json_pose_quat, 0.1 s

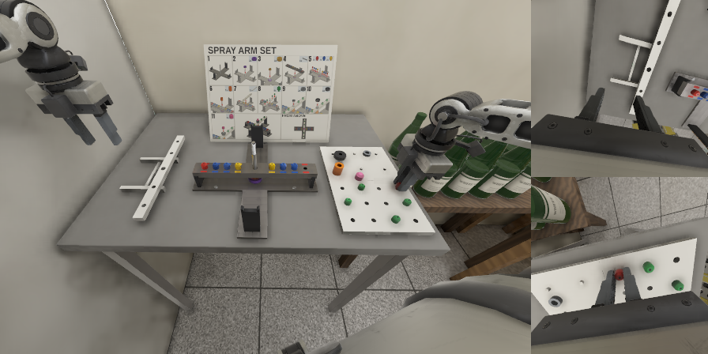R 324 -489 21, 0 0 -100, -94 35 0, 15. L 599 195 148, 0 0 -100, -35 -94 0, 52. Base. Head -20 46. Camera 115 -28 418, 65 -24 -72, -34 -94 0
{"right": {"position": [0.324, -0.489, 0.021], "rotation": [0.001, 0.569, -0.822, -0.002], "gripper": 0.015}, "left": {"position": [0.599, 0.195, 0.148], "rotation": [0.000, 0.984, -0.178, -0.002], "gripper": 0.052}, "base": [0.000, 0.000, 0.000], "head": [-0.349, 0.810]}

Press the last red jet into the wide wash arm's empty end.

{"right": {"position": [0.329, -0.479, 0.051], "rotation": [0.000, 0.570, -0.822, -0.002], "gripper": 0.000}}
